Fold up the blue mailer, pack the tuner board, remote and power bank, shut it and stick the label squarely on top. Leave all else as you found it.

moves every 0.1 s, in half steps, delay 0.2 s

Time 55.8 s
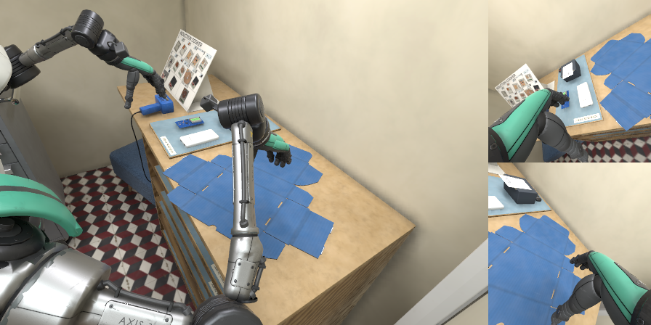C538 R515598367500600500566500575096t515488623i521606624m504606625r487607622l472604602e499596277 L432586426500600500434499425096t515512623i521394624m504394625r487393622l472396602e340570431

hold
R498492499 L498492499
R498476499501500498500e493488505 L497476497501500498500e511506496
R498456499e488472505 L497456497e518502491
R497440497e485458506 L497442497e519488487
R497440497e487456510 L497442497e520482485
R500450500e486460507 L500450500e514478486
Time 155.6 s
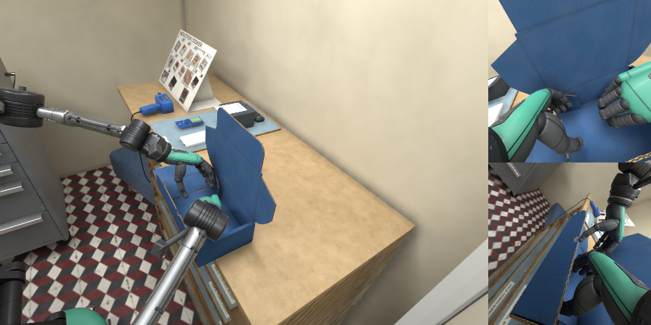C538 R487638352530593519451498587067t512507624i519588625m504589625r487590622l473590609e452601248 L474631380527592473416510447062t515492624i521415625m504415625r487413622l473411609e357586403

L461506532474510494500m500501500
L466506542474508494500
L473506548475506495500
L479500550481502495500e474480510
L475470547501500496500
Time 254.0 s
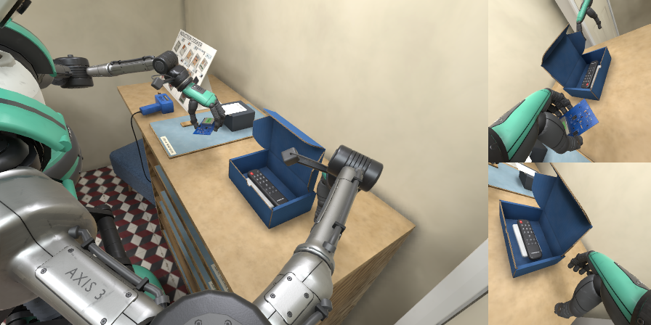C538 R552608350500600500537500593075t515502624i521591625m504592625r487592621l473592608e496557258 L480605424512599498402513516051t515490624i521423625m504423625r488424622l472410609e375583454

L577486429499460502500
L581498430497462503500e620504451
L583514434499464504500
L582528438498466506500
L580544444498468506500
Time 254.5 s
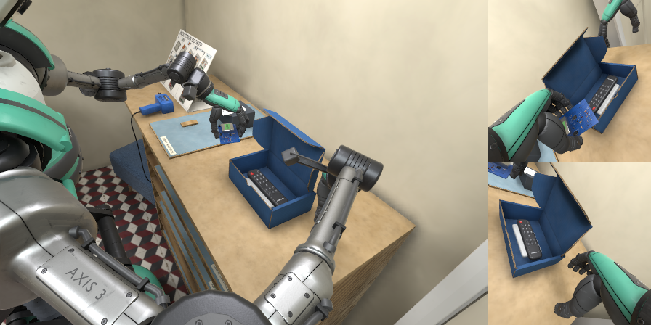C538 R552608350500600500537500593075t515502624i521591625m504592625r487592621l473592608e496557258 L499601406510600501402510482051t515490624i521423625m504423625r488424622l472410609e406586443

L576560449498470506500
L570572456498472506500
L560582464496476505500
L552586475496482505500
L538580485497488503500
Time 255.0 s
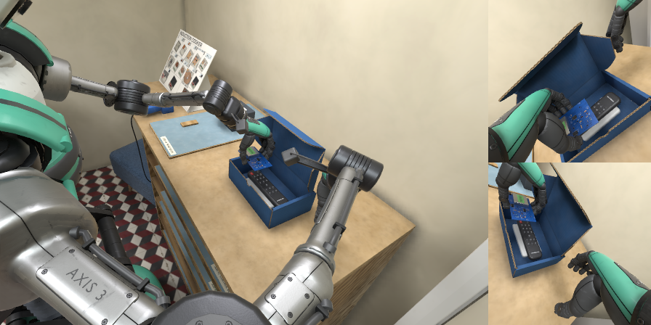C538 R552608350500600500537500593075t515502624i521591625m504592625r487592621l473592608e496557258 L519615392503600502410504456051t515490624i521423625m504423625r488424622l472410609e424588423

L519560495
L504540501
L500518503
L500506503
hold
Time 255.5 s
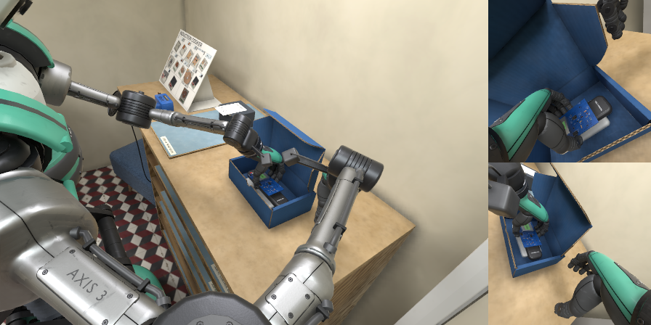C538 R552608350500600500537500593075t515502624i521591625m504592625r487592621l473592608e496557258 L525630389501600501413502450051t515490624i521423625m504423625r488424622l472410609e427590416

hold
hold
L497500500
L497504500e502496504
L500508500
L502510501
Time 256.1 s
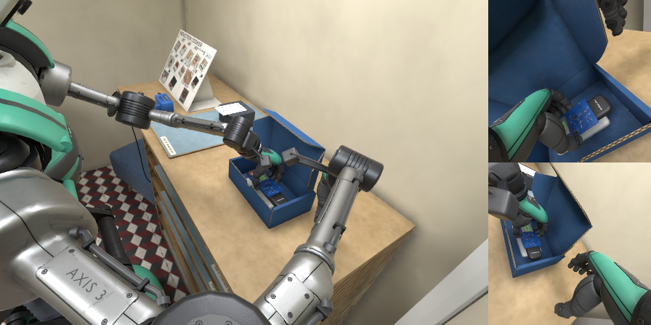C538 R552608350500600500537500593075t515502624i521591625m504592625r487592621l473592608e496557258 L525631389502600500413502450051t515490624i521423625m504423625r488424622l472410609e426590417

L500510500
L500510500i499507499m501504499r499503499
L500498500
hold
L500498500
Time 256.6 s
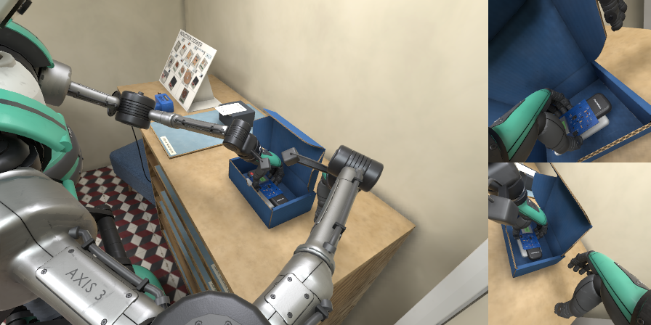C538 R551608350500600500537500593075t515502624i521591625m504592625r487592621l473592608e496557258 L525632389502600500413502450051t515490624i521423625m504423625r487424621l472410609e426590417

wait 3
Lt500487499i500506500r500502500
Lt500494500i500503500m500502500r500501500
Lt500501500i500500499m500499500r500499500
Lt500501500i500499500l500499500
Lt500501500i500498500m500498500r500498500l500498499
Lt500502500i500498500m500498500r500497500l500497499
Lt500504500i500496500m500496500r500496500l500495498
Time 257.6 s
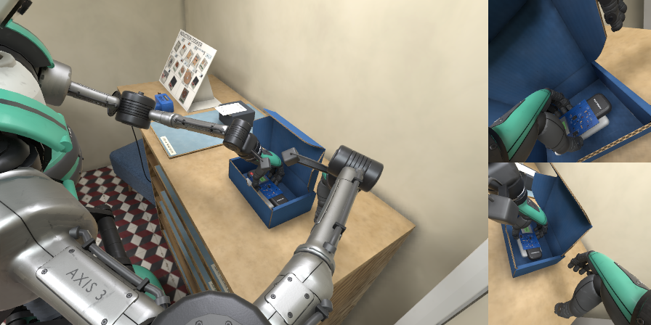C538 R552608350500600500537500593075t515502624i521591625m504592625r487592621l473592608e496557258 L525632389502600500413502450055t515492624i521422625m504422625r487423621l472409609e426590417

Lt500503500i500494500m500493500r500492500l500497499
Lt500499500i500495500
Li500497500
Ll500502501
L496476499r501499500l500503501
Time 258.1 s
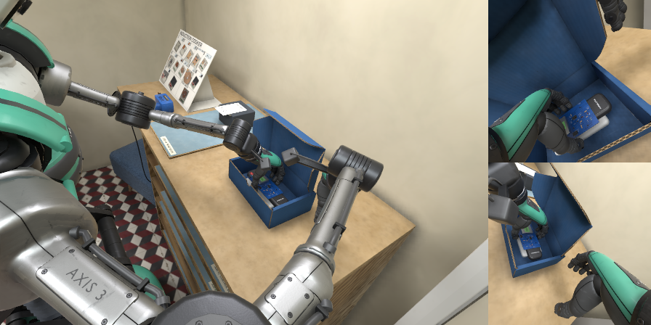C538 R552608350500600500537500593075t515502624i521591625m504592625r487592621l473592608e496557258 L525632389502600500413502450064t515493624i521415625m504415625r487414621l473407608e426590417

L494442498502498501500l500504501
L486422499
L476422498
L452446505l500501500
L433468509
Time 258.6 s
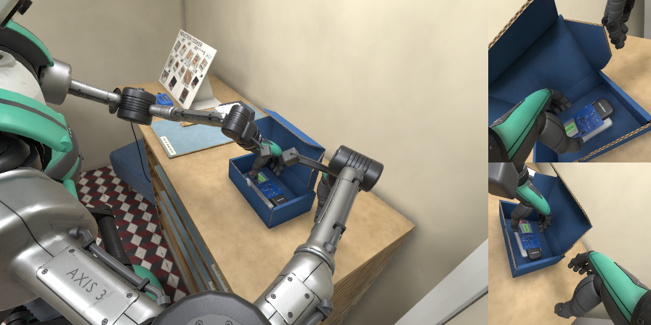C538 R552608350500600500537500593075t515502624i521591625m504592625r487592621l473592608e496557258 L522619389501600501414502449063t515493624i521415625m504414625r488414621l473411609e427587419

L419488514e454516550
L418492515502500501500
L439494512
L471498504
hold
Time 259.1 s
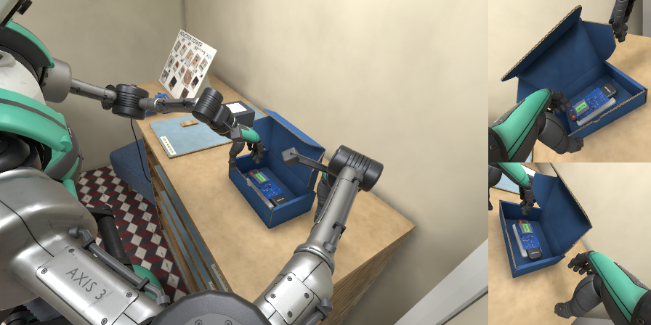C538 R551608350500600500537500593075t515502624i521591625m504592625r487592621l473592608e496557258 L505614392502600502414503449063t515493624i521415625m504414625r488414621l473412609e417591429

hold
hold
hold
R509498508503502505500t500501500i500499500m500499500r500499500l500501500 L482468524494506492500t500499500r500501500
R519500515507502511500t500502500i500498500m500498500r500498500l500499500 L464438550490510484500
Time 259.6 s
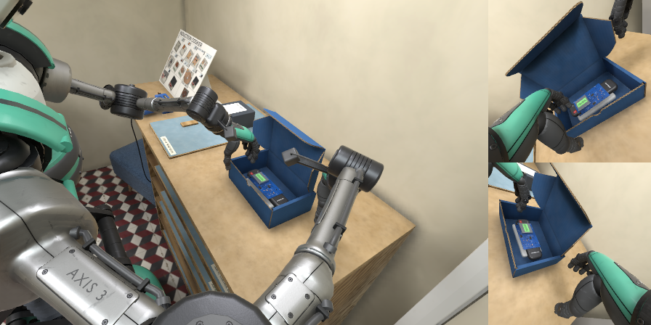C538 R552608350500600500537500593075t515502624i521591625m504592625r487592621l473592608e496557258 L504614392501600502414502449063t515493624i521415625m504414625r488414621l473412609e417591430

R523500522510502513500t500507500i500497500 L449432575487512484500m500501500
R522500523510502513500t500503500m500498500r500498500l500499501 L445448586487512487500m499500500l500501500
R521492525510504513500t500506500i500497500m500498500 L447460593486514491500t500495500i500503500m500501500
R520484526510504513500t500501500m500497500r500498500l500498501 L451464597488516493500t500499500i500501500r500501500e403482555
R518480528508502512500t500503500m500499500 L462468600487520494500t500495500i500503500m500502500
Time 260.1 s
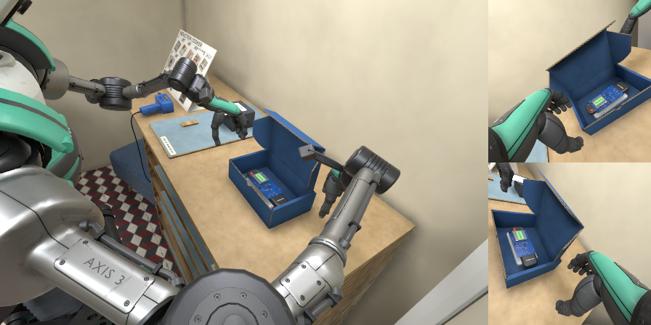C538 R556607355489599508539497592067t515507624i521588625m504589625r488589621l473591609e500559265 L493601410512599490410507458061t515491624i521415625m504415625r488414621l473413609e397590444

R517480530508502512500t500499500i500499500m500498500r500497500l499499500 L473472602484524494500t499500500i500501500m500501500r500502500l500501500
R511478530510502513500i500499500m500498500 L500480591480528496500t500501500m500501500
R506476528510502513500t500501500i500498500m500497500r500497500l500499500 L530486574480530496500t500501500m500501500l500501500
R504476527510502513500t500504500m500499500l500499500 L567494542480532496500
R503476528510502513500t500512500i500495500m500498500r500498500l500497500 L592502514483532496500r500501500l500501500
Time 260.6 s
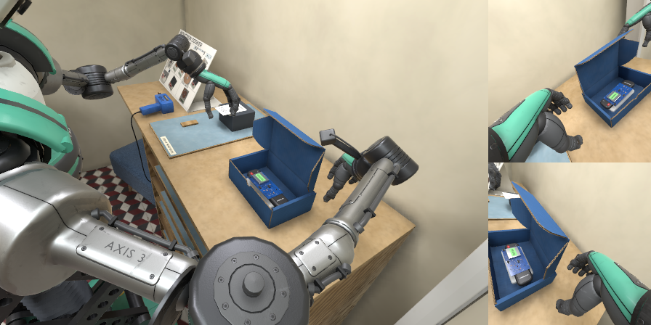C538 R559603362479597515541495591063t515508624i521586625m504586625r488586621l472588609e502560272 L489595431513596474403506475057t515489624i521417625m504416625r488416621l473414609e383586451

R498482524509502515500t500503500i500498500m500499500l500498500 L605508488485528496500i500501500m500501500
R493486521509502515500t500509500i500494500m500495500r500498500l500498500 L607510474487524497500i500501500m500501500
R490488518509502515500t500496500i500499500m500497500 L607512461490520497500t500495500i500503500m500501500
R490488518508502512500 L598510459493518499500t500499500i500501500
R494492511i500502500 L564508470496512499500
